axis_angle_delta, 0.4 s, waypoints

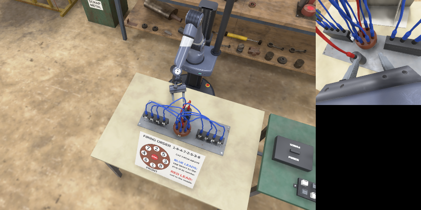R 565 26 191, 55 31 -77, 50 -87 0, 60. Base. Camera 1329 211 1529, -45 -20 -87, -37 93 -3

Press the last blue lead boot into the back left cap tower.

position: -9.4 -3.5 -0.4; rotation: -0.49 0.86 0.15 15.5
base: 0.0 0.0 0.0
